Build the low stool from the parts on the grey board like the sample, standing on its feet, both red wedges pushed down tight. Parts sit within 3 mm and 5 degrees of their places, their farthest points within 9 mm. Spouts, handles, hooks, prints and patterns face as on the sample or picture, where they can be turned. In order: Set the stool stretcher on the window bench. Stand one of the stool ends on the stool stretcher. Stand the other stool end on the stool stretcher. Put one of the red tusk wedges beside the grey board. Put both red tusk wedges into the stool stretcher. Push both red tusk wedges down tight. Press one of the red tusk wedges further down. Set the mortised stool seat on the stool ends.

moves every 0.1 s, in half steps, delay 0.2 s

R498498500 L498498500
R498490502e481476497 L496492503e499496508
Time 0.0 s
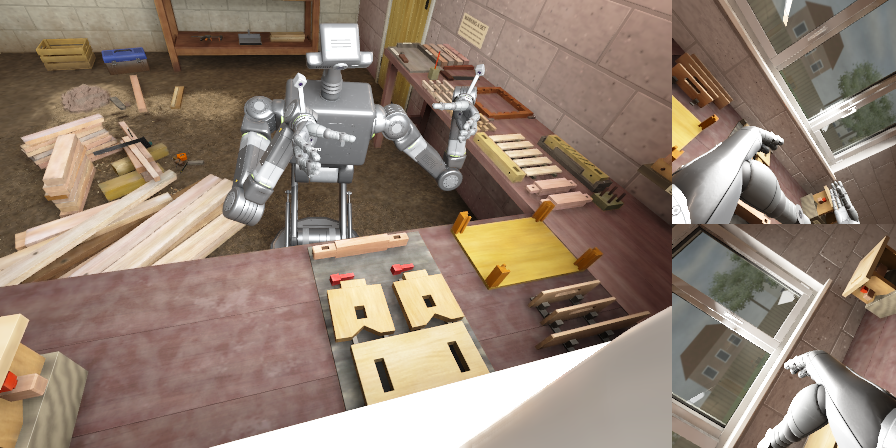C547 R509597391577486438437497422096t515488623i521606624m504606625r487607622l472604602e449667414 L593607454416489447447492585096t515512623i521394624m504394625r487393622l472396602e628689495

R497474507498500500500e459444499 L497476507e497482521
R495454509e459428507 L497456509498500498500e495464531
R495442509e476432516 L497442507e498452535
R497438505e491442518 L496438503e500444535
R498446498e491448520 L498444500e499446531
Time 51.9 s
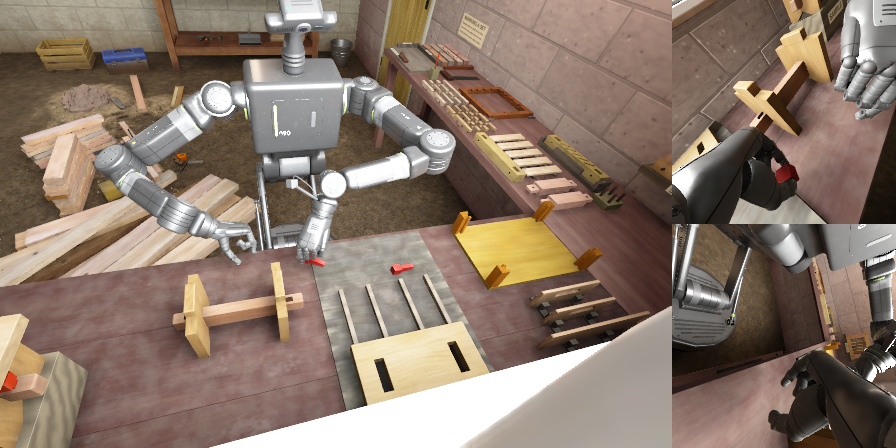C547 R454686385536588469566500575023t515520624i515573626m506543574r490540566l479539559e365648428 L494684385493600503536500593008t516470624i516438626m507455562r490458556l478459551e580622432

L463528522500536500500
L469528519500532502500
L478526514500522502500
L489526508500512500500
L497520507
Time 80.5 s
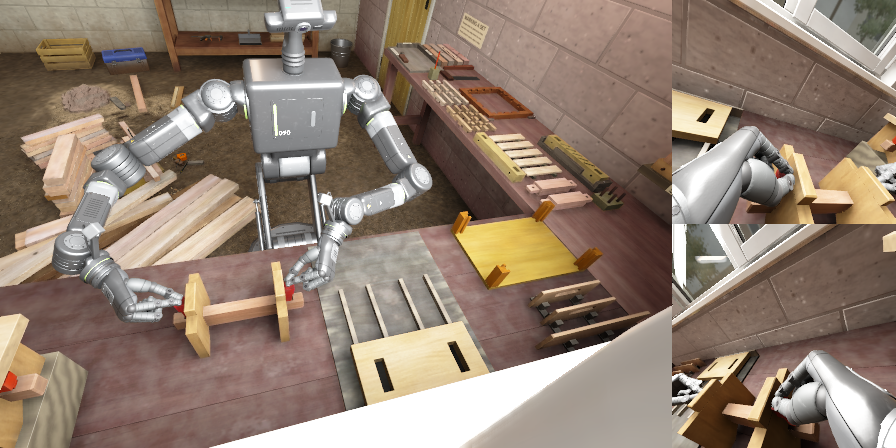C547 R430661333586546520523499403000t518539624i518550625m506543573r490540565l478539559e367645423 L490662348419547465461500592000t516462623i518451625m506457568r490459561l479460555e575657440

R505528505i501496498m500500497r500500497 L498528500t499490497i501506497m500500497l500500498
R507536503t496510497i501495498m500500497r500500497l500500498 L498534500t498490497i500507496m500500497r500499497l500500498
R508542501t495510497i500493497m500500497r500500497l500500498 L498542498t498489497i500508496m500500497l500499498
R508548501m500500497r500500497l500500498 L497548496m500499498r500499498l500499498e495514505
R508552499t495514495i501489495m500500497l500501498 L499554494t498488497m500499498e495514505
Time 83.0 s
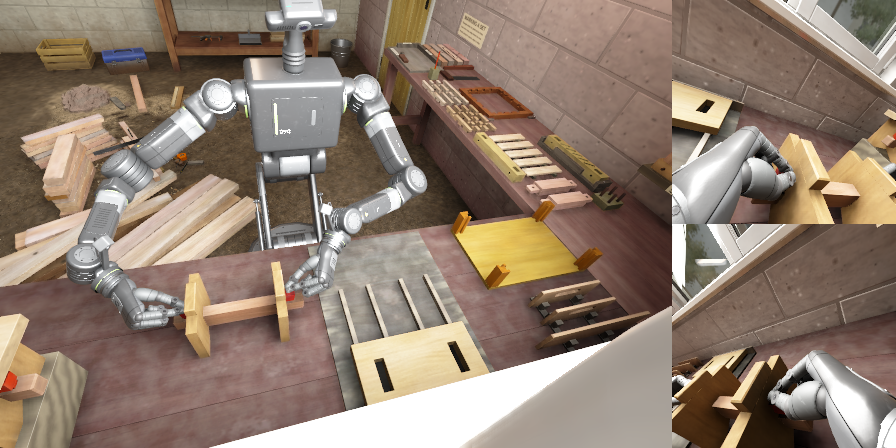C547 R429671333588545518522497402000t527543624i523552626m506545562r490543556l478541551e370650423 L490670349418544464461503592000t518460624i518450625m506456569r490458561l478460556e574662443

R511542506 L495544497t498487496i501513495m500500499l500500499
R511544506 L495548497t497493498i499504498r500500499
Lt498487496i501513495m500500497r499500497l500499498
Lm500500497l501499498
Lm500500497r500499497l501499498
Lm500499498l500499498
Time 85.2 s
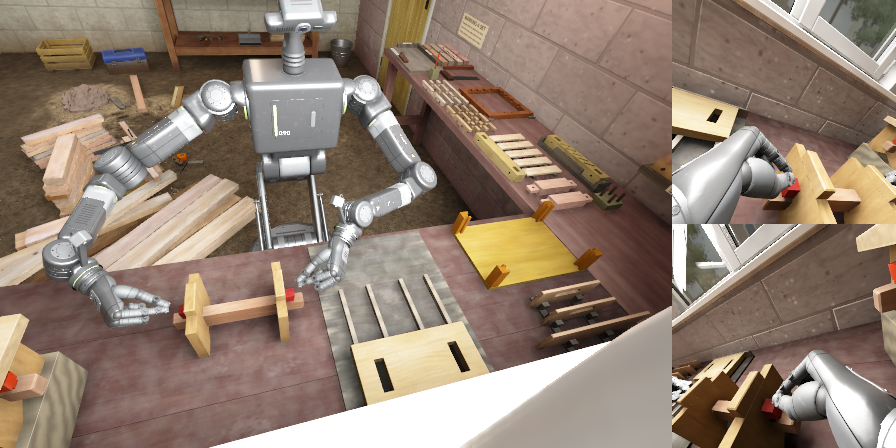C547 R422666332588545518522497402000t519542624i516552626m506545563r490543556l478542551e368646424 L496664350418544464461503592000t515460625i517448626m506457572r490460564l479460558e581658446

Rt498504498m500499504r500499503l501499503 Lr500499498
Rm500500503r500499502l500499502 L502502502t500495498m500500498r500499498l500500499
R502500502i501495499m500500502 Ll500500499
R502500502r500500501 Lt500496498i501505498
Rt498503499r500500501l501500501
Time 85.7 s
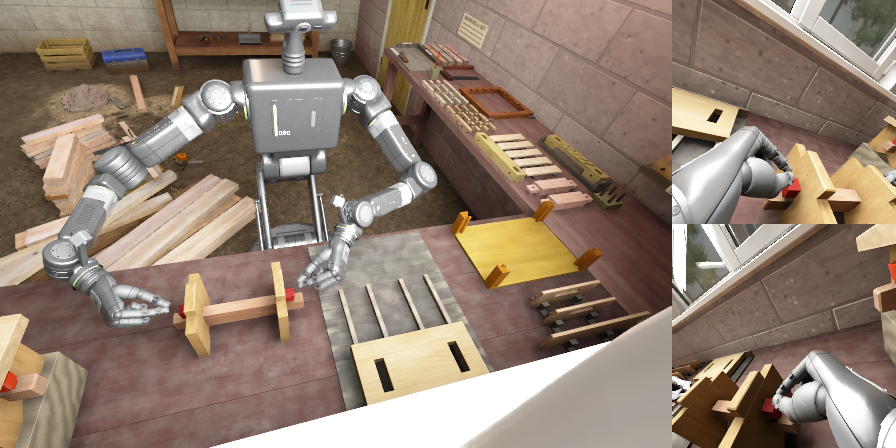C547 R422666332588545518522497402000t518541624i516553626m506544567r490542559l478541554e368646424 L497665350418544464461503592000t515459624i517448626m506456569r490459561l479460556e581658446

hold
R503498504
R513502506t498504498 Lt500496499i500504499
R526504508502500502500
R534508510503498504500i500497498
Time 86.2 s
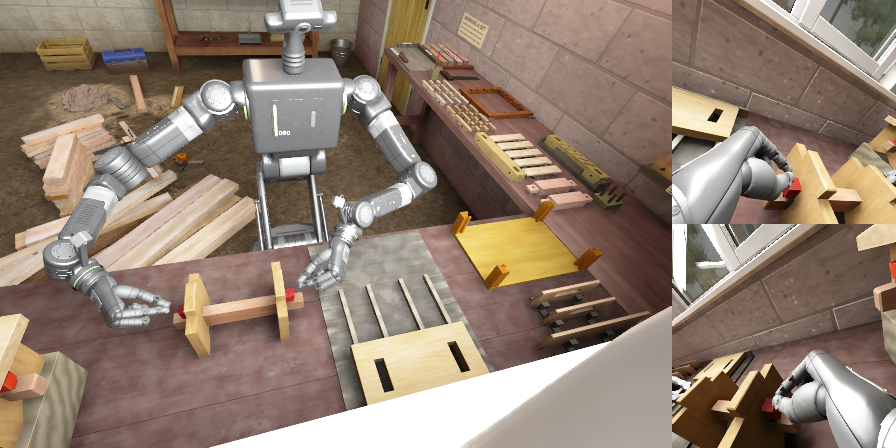C547 R422666332588545518522497402000t517541624i517552626m506544568r490542560l479540555e368647424 L497665350418544464461503592000t515459624i517448626m506456568r490459561l479460555e581658446

R537508512503498506500
R530510509i501497499
R519510507t499504498i501499499
R511508504m500500501
R509510505r500500501
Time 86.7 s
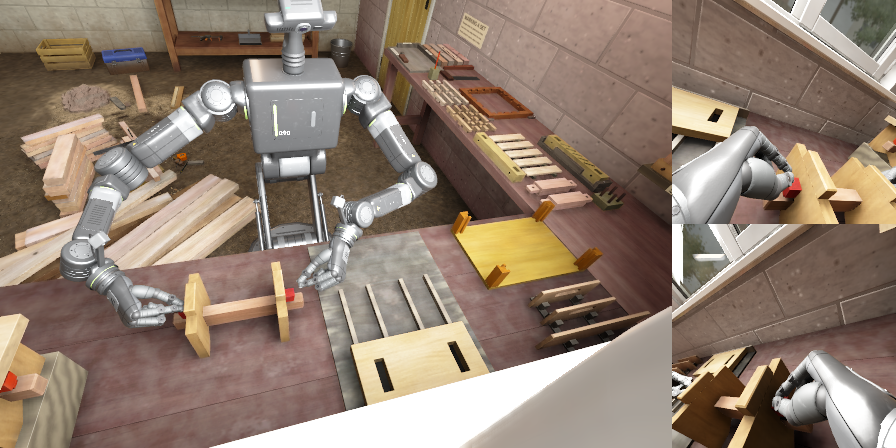C547 R429669333586546520523500403000t517539624i517550625m506544568r490542560l479540555e368648424 L497665350418544464461503592000t515459624i517448626m506456568r490459561l479460555e581658446

R507512505 Lt500497499i501504499
R509516505t497507498i500497499
R507522505t498512497i501493497m500500499r500500499l500500499 Lt500497498
R507530505t498514496i501491496m500500497r500500497l500500498
R507536505503498504500
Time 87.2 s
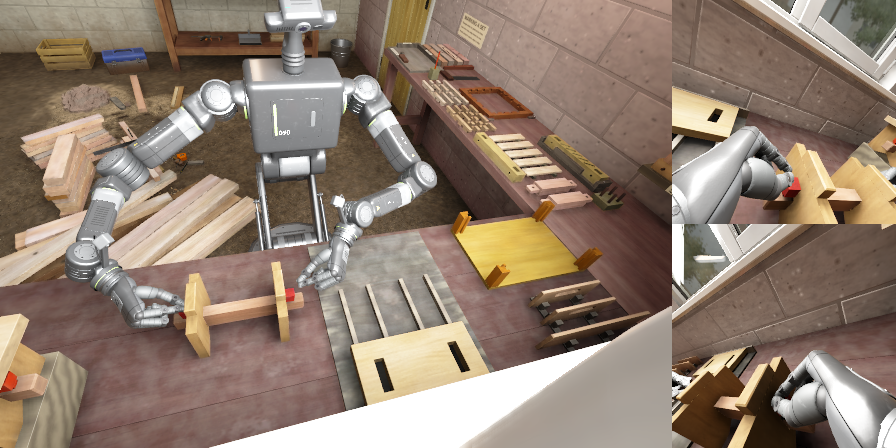C547 R430669333587546519522499403000t519539624i518549625m506544568r490542561l479540555e369648424 L497665351418544464461503592000t515460624i517448626m506456568r490459561l479460555e581658446

R507542505t496511497i500494498m500500497r500501497l500501498
Rt496511497i500495498m500500499r500501499l500501499
Rt496509498i500496499m500500501r500500501l500500501
Rt495507498i499498499m500500503r500499503l501499502
R507536507t495505499i499499500m500500504r500499504l501499503
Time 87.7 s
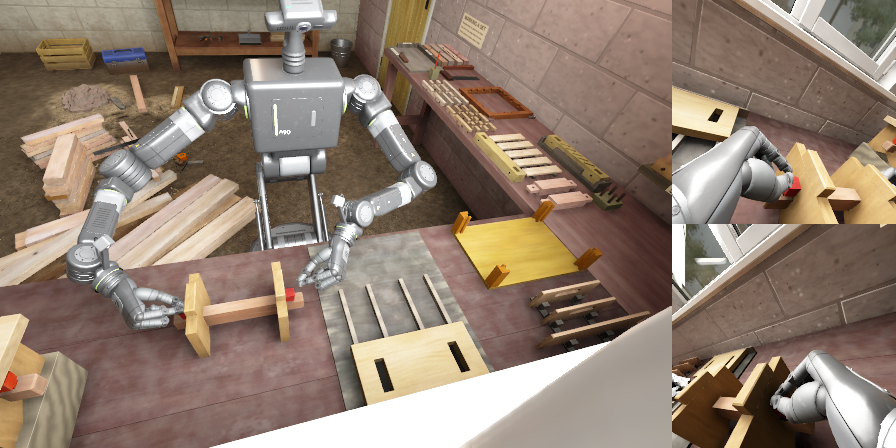C547 R430670333587545519522498403000t520540625i518549625m506544565r490542558l478541553e370650424 L497665351418544464461503592000t515460623i517449626m506456568r490459561l479460555e581658446

Rt495504499i499500500m500500505r500499504l501499504
Rm500500504r500499504
R505526507503498506500t495505499i499499500m500500504l500499503
R505512505503498504500t495506498i499497499
R494496501502500502500t496511496i501492497m500499500r500500499l500500499
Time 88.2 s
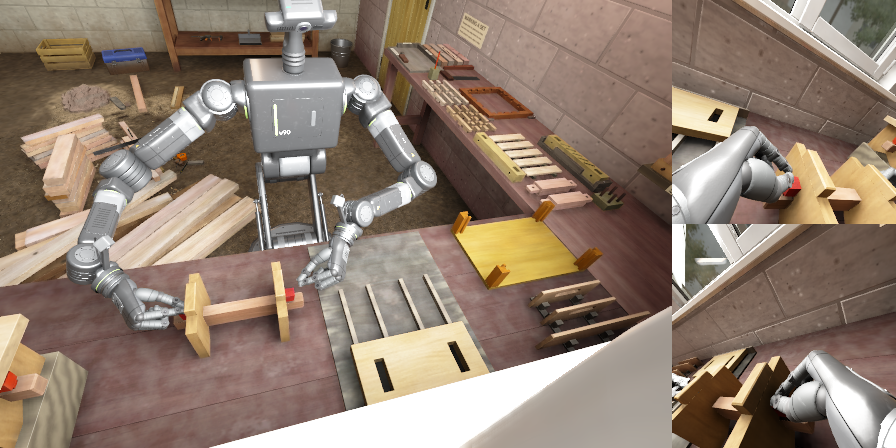C547 R430671333587545519522498403000t520540625i518550625m506544572r490540564l479539558e369650424 L497665351418544464461503592000t515460623i517449626m506456568r490459561l479460555e581658446

R479480495500500500500t497513495i502489496m500500497r500500497l501500497
R464470492i502488496e493480495
R462466492t498513496i501487495m500500497r500500497l501501498
R471476497t498512496m500500497r500500497l500500498
Rt498503499i500498499m500500497r499501498l500501498
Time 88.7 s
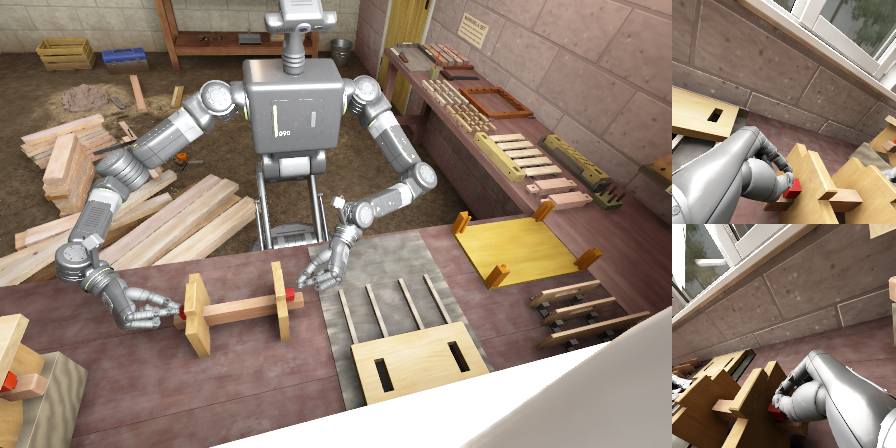C547 R424667331587545519522498403000t517541625i517551625m506544570r491540561l479539555e368647423 L497665350418544464461503592000t515460623i517449626m506456568r490459561l479460555e581658446

Rt498503499i500501500m500500501r499501501l500500501
Rt498503499m500500503r500500503l500500503
Rm500500505r500500504l500499504
Rr500500504
Rm500500503r500500503l500500502
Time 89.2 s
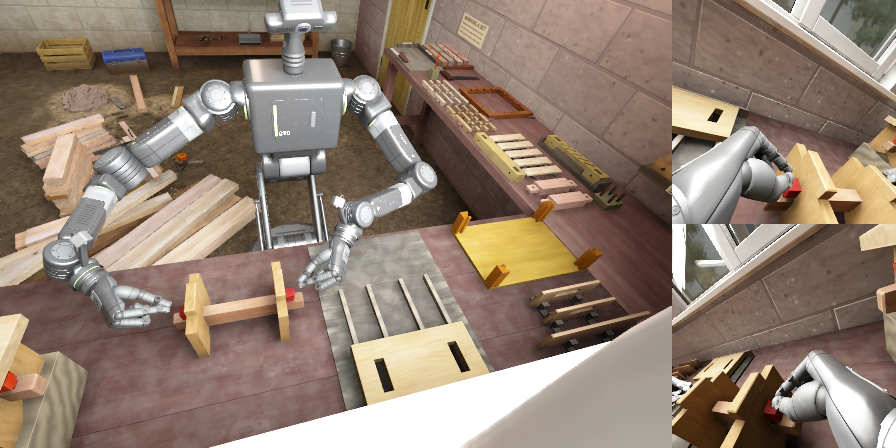C547 R422665331587545519522498403000t517539625i517551625m506544571r490540563l479539557e368646423 L497665350418544464461503592000t515460623i517449626m506456568r490459561l479460555e581658446

hold
Rl500500501
Rt498503499
hold
Ri500501500
hold
Rm500500501
hold
hold
hold
Rt499503499
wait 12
Ri500502500
hold
hold
Ri500501500
Lt500498499i500501499
Lt500507502i500489503m499501510
Lt499528503i501468503m499496531r500500501
Lt500542502i503455500m499463552r500501503l500500502
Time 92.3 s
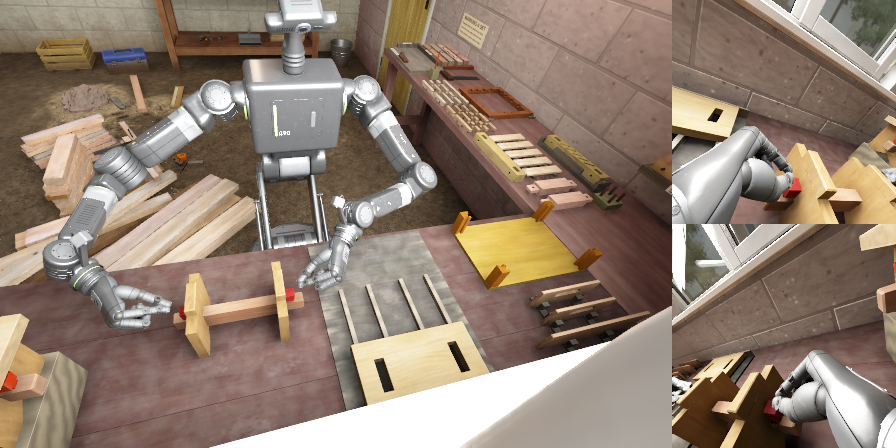C547 R422665331587545519522498403000t516539625i517551625m506544575r490540566l478539559e368646423 L497665350418544464461503592000t515460623i517448626m506456569r490459561l479460555e581659446

Lt501543498i505462497m496438544r500501505
Lt501527496i506477496m499449522
Lt500514497i504487497m503476503l500500502
Lm503490499
hold
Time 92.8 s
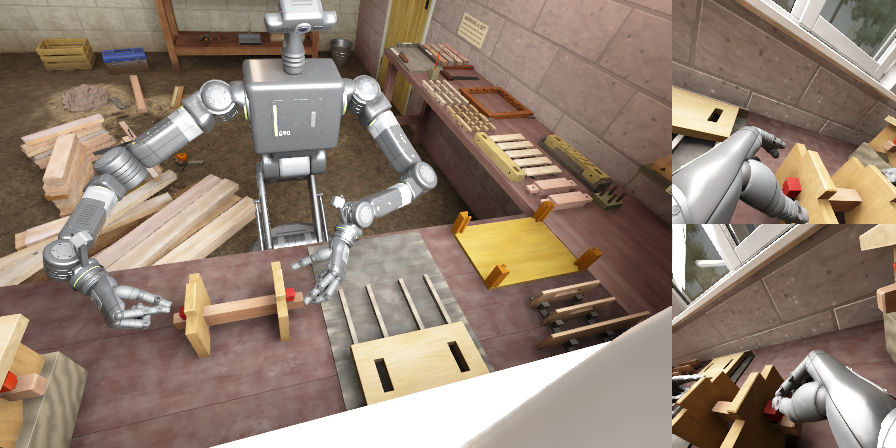C547 R422665331587545519522498403000t516539625i517551625m506544575r490540566l478539559e368646423 L497665350418544464461503592095t515510624i523400626m503401626r490460565l478460557e581659446

Ll501500501
Lt500499501i500500501
hold
Rt499502499i500503501
Rt498493501i500512503m499500507
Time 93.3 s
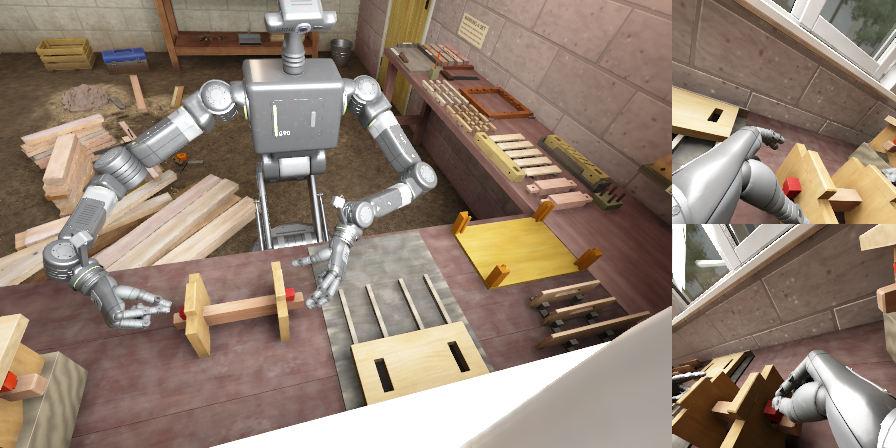C547 R422665331587545519522498403000t516539625i517551625m506544575r490540566l478539559e368646423 L497665350418544464461503592096t515512623i524393624m506394625r490460566l479460559e581659446

Rt498474502i500529503m498510529
Rt500462501i503546499m499538546
Rt501459497i505542496m500559539
Rt501472496i506528495m502551519
Rt500484496m502523502
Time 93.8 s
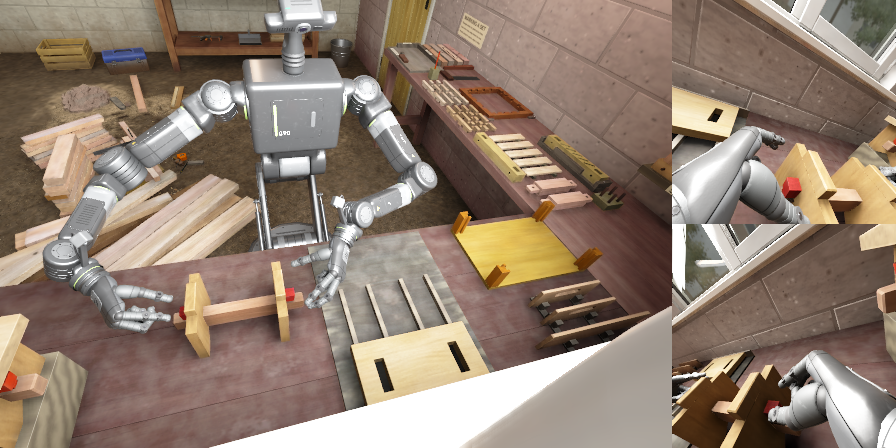C547 R422665331587545519522498403052t515509627i518587629m504566616r490540566l478539559e368646423 L497665350418544464461503592096t515512623i523395625m506394625r490460566l479460559e581659446

Rm501509499
Rm500504500
Rt499500500
hold
hold
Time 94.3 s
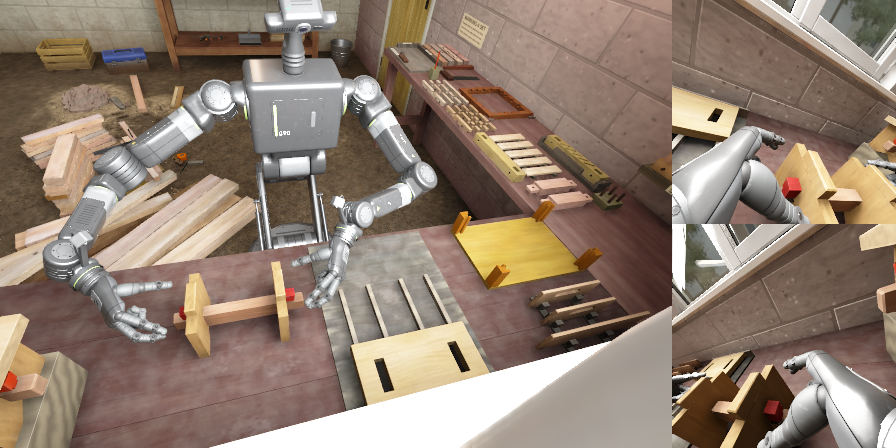C547 R422665331587545519522498403096t515487623i523605625m506607625r490540566l478539559e368646423 L497665350418544464461503592096t515512623i523395625m506394625r490460566l479460559e581659446

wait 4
R507482503502504500500 L516498499502496500500
R516464501504508501500 L535498494506492501500
R532440499509512503500 L565498489512486502500
R548424496511518504500 L584498484517482503500
R570420492513522506500 L604500478521476503500e535468512
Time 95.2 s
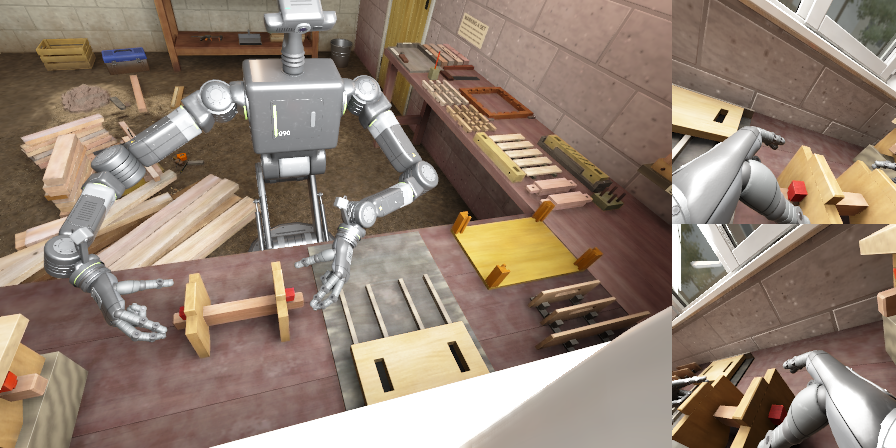C547 R425660331588545517518501402096t515488623i523605625m506607625r490540566l478539559e367644424 L502665349419545462457499590096t515512623i523395625m506394625r490460566l479460559e584657447

R587426489515526506500 L612500477523474504500e534464510
R603446485517526503500 L618500476523474504500e534462510
R613468483518526501500 L616502476523476504500e528468509
R619484482518524501500 L617500474521476507500e524468508
R619490482516524501500 L617498474521474507500
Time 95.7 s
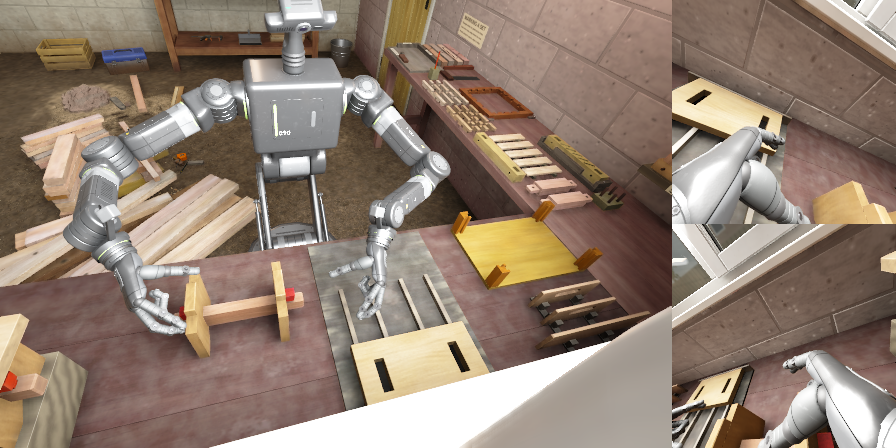C547 R446646327588547505498514401096t515488623i523605625m506607625r490540566l478539559e369635418 L529666343426550455440481578096t515512623i523395625m506394625r490460566l479460559e592650450

R619494482516524501500 L619500474522474508500
R621498484516524501500 L618500476522476508500
R621498484516524501500 L618502476522476510500
R619500482514524502500e592490444 L617498474520476511500
R619506482516524499500e599490449 L615500474518476513500
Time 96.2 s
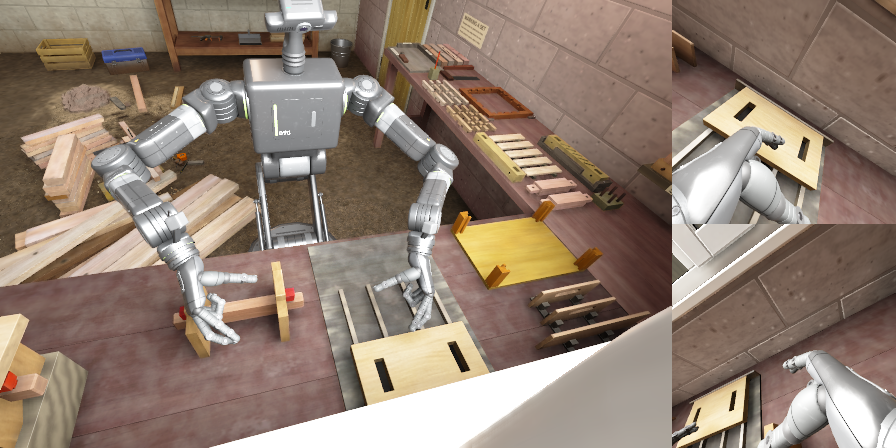C547 R475645322588548495480528406096t515488623i523605625m506607625r490540566l478539559e385633405 L557666336432553450428464560096t515512623i523395625m506394625r490460566l479460559e595644451

R617516482516524499500e604494456 L615500474518476513500
R613528483516524497500e611502463 L615500474518476513500
R609538484516522497500e615506470 L613500475518476513500
R605546484515522495500 L604500476515478514500
R599552487513522496500 L590504481512482512500
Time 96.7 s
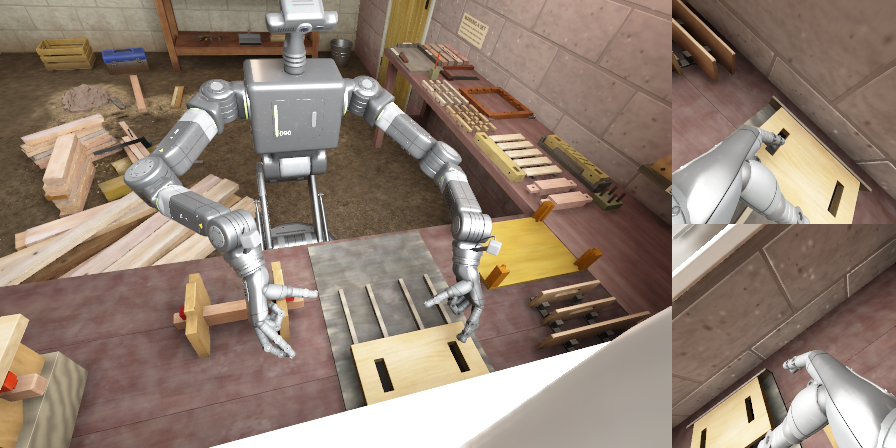C547 R503651317586549485463540416096t515488623i523605625m506607625r490540566l478539559e410632394 L586667329436554445424448538096t515512623i523395625m506394625r490460566l479460559e592637444

R597556488513522496500 L559514488509488507500
R597558486513522496500 L528524497
R591554487513520496500 L507522503502496500500
R579552489511518496500 L503508504
R552544495508512497500
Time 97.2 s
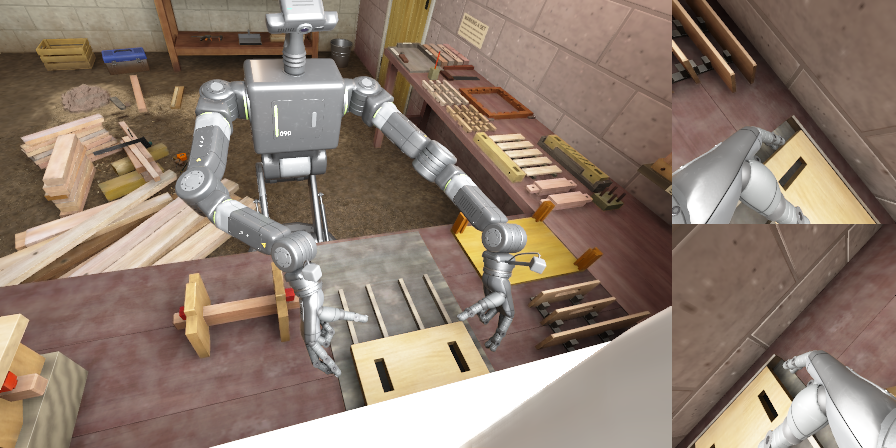C547 R527665312584548476451551429096t515488623i523605625m506607625r490540566l478539559e439635394 L599671326437554443424441527096t515512623i523395625m506394625r490460566l479460559e584632436

R524536498504508499500
R502522500
hold
hold
hold
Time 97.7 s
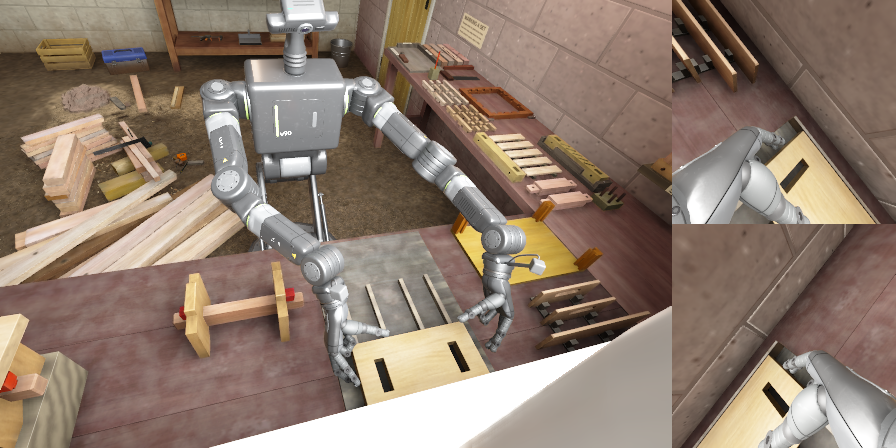C547 R534672311583548473447554434096t515488623i523605625m506607625r490540566l478539559e452636398 L600671326438554443424441527096t515512623i523395625m506394625r490460566l479460559e584632436

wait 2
R494496503 L494496503
R492496503 L492494503
R492496503 L493494505
R494496503
hold
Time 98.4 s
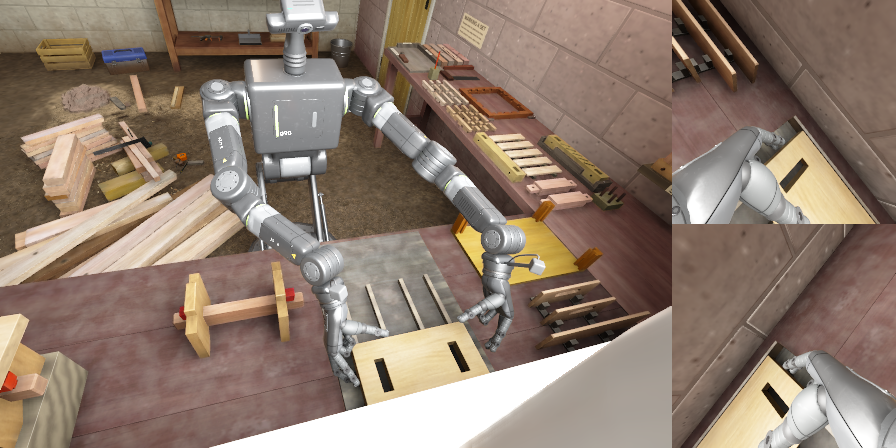C547 R534672311583548473447554434096t515488623i523605625m506607625r490540566l478539559e451636397 L599671326438554443424441527096t515512623i523395625m506394625r490460566l479460559e584633436

hold
hold
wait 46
R499510504 L494510503
R501524504 L494524503
R503538504e516508509 L494538503
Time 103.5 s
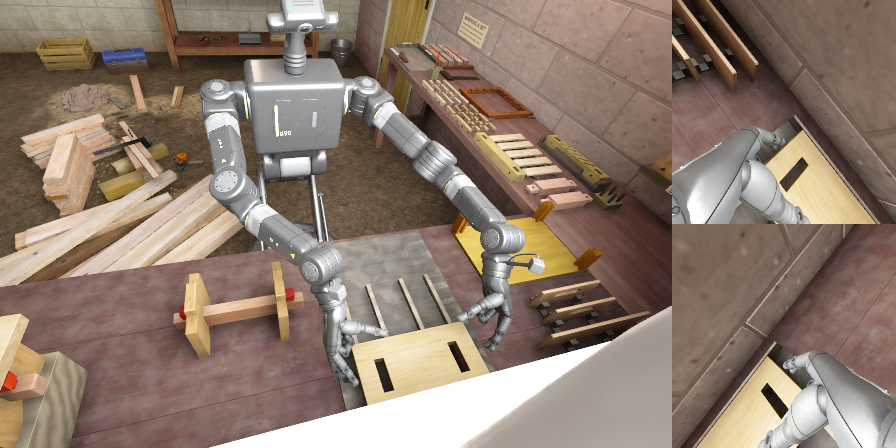C547 R534673311583548473447554434096t515488623i523605625m506607625r490540566l478539559e451636397 L599671326438554443424441527096t515512623i523395625m506394625r490460566l479460559e584633437

R503538504e515504508 L494538501
R507530507e519500507 L486528500
R514516508e526498510 L480516499500502500500
R520504509e535492512 L475506498
R520498509e535490512 L475500498
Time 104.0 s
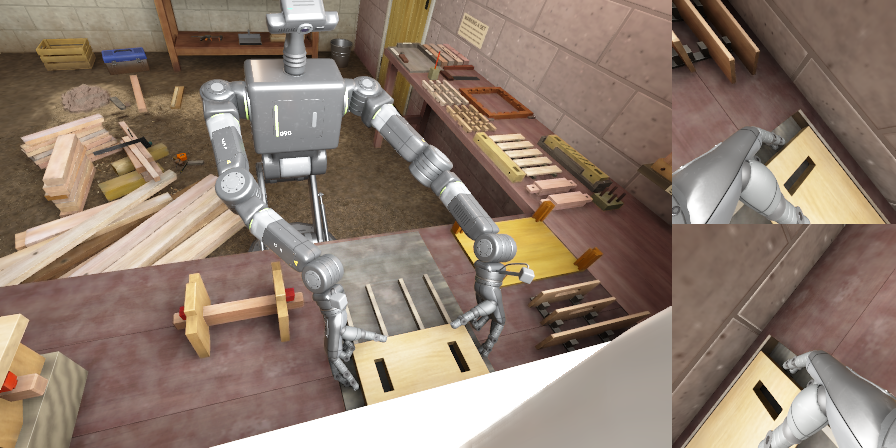C547 R536681312583548473448554434096t515488623i523605625m506607625r490540566l478539559e454638399 L597680326438554443424441527096t515512623i523395625m506394625r490460566l479460559e582637436

R520496509e535490512 L473496498
R524496512500498498500e537492514 L469496497
R529498513i501497501m500496501e540492518 L464498494
R533498515m500495501e540494518 L462498492i500505502m500506502
R529498515t501500500i501496502m500494501r500499500e531498515 L463500494i500508503m500509503
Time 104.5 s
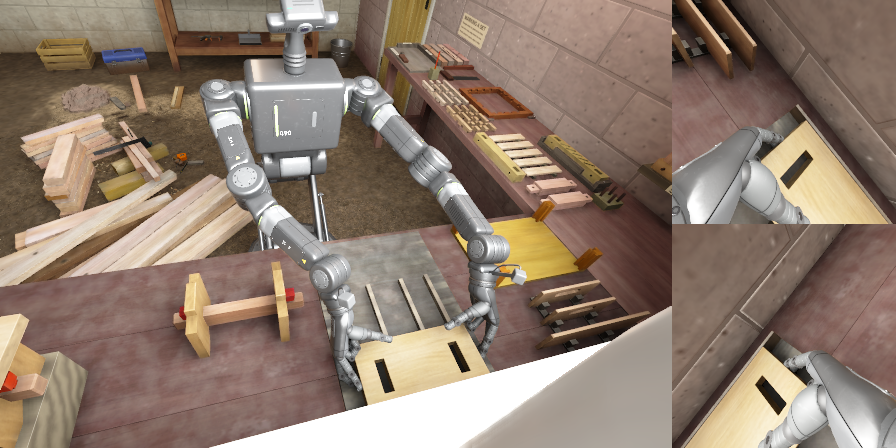C547 R539681312582549472446553435096t515488623i523609623m506610624r490541566l478539559e461635401 L595680325439555442423442526096t515512623i524388622m506387623r490460566l479460559e582637436

R527498518m500493501 Li499511505m500513504
Ri501495502 Li498514505m499516504
Ri501493502m500492502 Li498515506m498518504
Ri500493503m500491502 L467500495499506508500i497517506m498520504
Ri500492503m500490502 Li497518506m498520504
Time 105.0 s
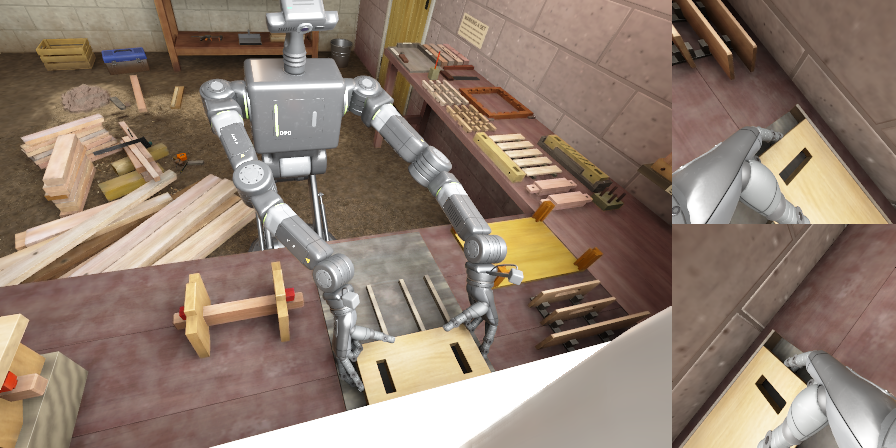C547 R539681312581551472445552435096t516488623i524609623m506610624r490540567l478539559e463634402 L594680325441556442422443525096t515512623i525387621m508385623r490460566l479460559e583638437

Rm500490502 L465498496i497518506m498521504
Ri500491503m500489502r500499499 Li498519506m498522504
Rm500489502 Li498520506m498523504
Ri500491503m500488502 Li498520506m499523504
Ri500491503 Li498520505m499523503
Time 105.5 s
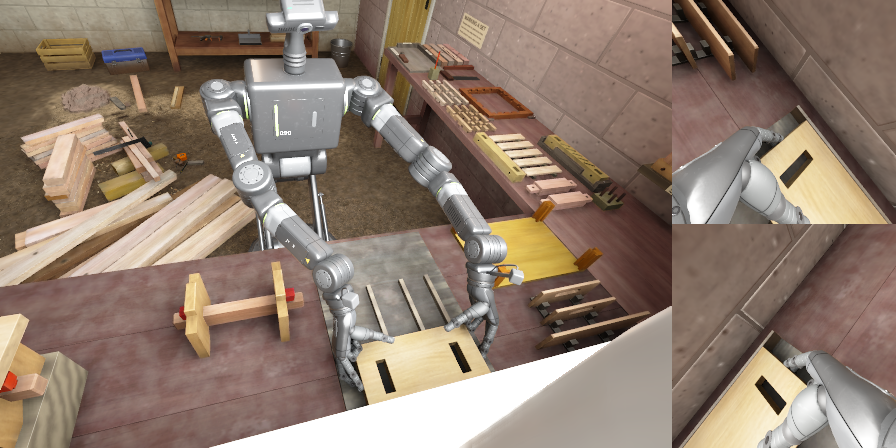C547 R539681312581551471444552435096t516488623i524608623m506609625r490540566l478539559e463634402 L595680325441556442421443524096t515512623i524391623m506390624r490460566l479460559e583638437

Ri500490503m500488502 Li498520505m499523503
R530496519m500487502
Rr500500499 Li498519505m499522502
Ri500490503m500487502 Lm499522502
Li499519505
Ri500489503m500486502 Li499519505m500522502
hold
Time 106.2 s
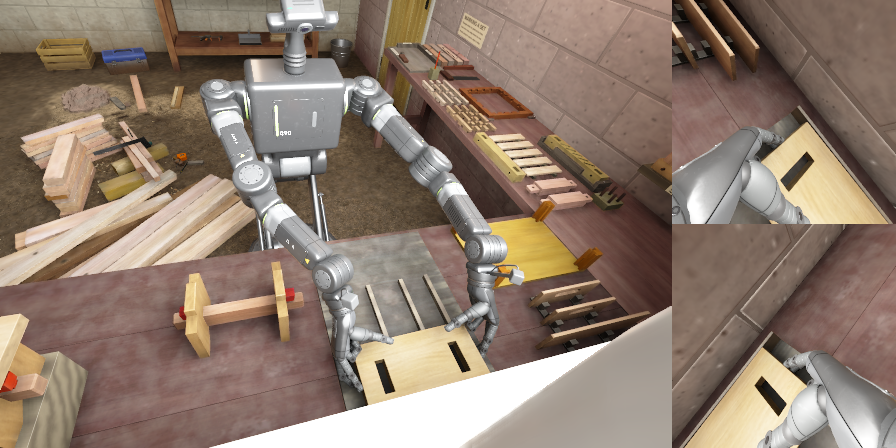C547 R538681311581551471444552435096t516488623i524607624m506608625r490540566l478539559e463634402 L595680325442557442421443524096t515512623i523395624m506394625r490460566l479460559e583638437

hold
Ri500488504m500486502r501500499
Rm500485502
Li499517504
hold
Ri501489503m500485502r500499500
Lm500520501
R532492523 L458490493
R532480523 L458476493
R532464521i501488503m501484502 L456462493
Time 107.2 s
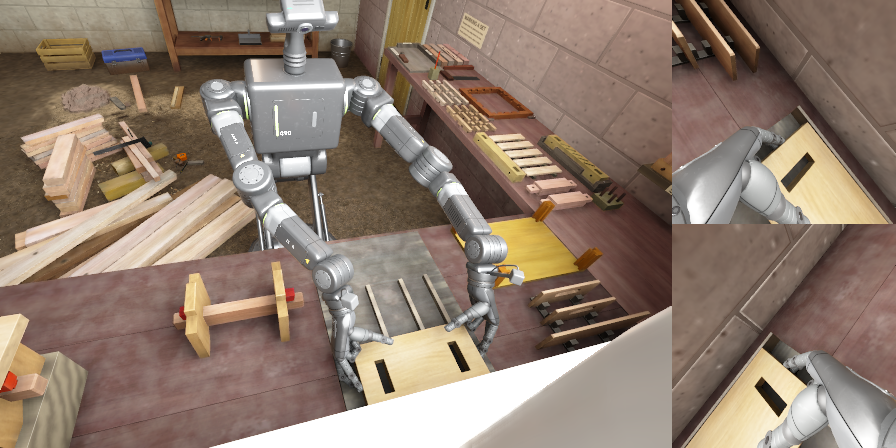C547 R538681311581551471444552436096t516488623i524606624m506607625r490540566l478539559e463634402 L595680325442557442421443524096t515512623i524395624m506394625r490460566l479460559e583638437

R526448522 L452446494i500517504
R515436526 L445438499m501520501
R499432531i501484505m501479503 L430432504e513484506
R482432536i500483505 L414430506i500516504
R466432538m501477502r499501500 L398430511i501516504
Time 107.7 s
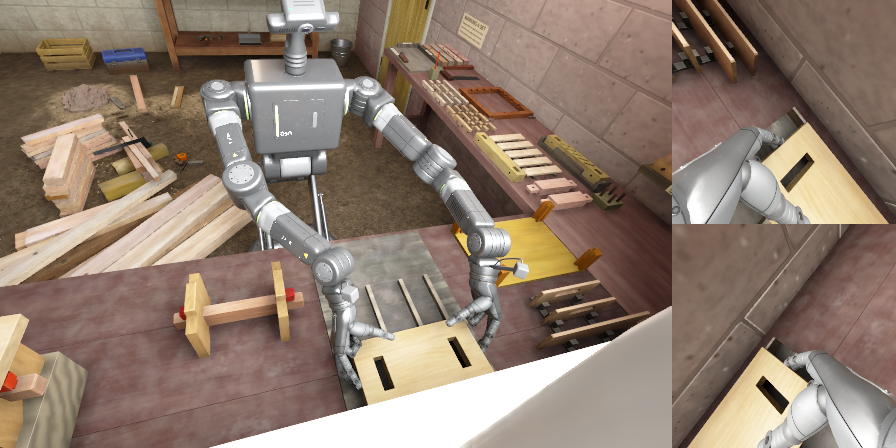C547 R536673312580551470443552436096t516488623i525609623m506611624r490540566l478539559e454631397 L592672326441557442422442523096t515512623i523395624m506394625r490460566l479460559e587635439

R456428542i500482505m501476502 L389428513
R452428541i499481505m501476502e408478485 L385428515
R452430541m501475502r500501501 L385428515
R452430541 L383432518m501520501
R450434541501490492500m501475502r500500501 L381436518i500516504
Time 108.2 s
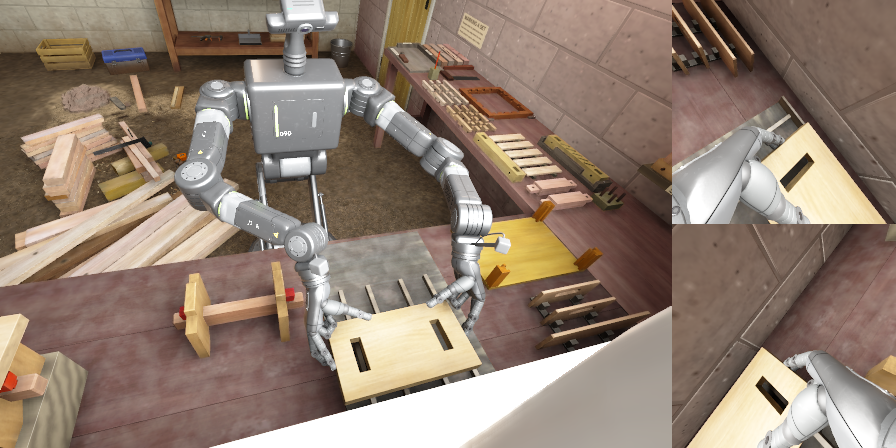C547 R519659317580551469443552437096t516488623i524608623m506610624r490540566l478539559e429626392 L576658330442557442421443523096t515512623i524395624m506394625r490460566l479460559e591632442

R448440541m501474502 L379440518495512507500
R442444542i500483504e420486509 L375446519e483486481
R440454543m500474502e419488514 L371454520i500516504e478486477
R438458541m500473502e418492520 L370460522
R438468541e421500524 L368468524i500516504
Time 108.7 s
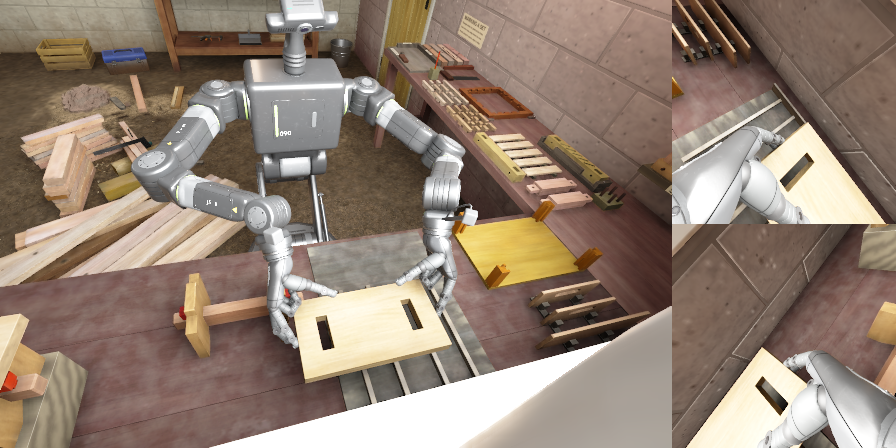C547 R499648323580551469442552437096t516488623i524607623m506609625r490540567l478539559e408622394 L556646336442557442421443523096t515512623i524394624m507393625r490460566l479460559e590628441

R436472541i499484504e423502527 L370474524
R436480543499490492500m501473501e421504534 L368482524
R434482544m501472501e422504540 L369484526m500522502
R434486544e424504543 L369488528
R434486542 L369486528i500518504
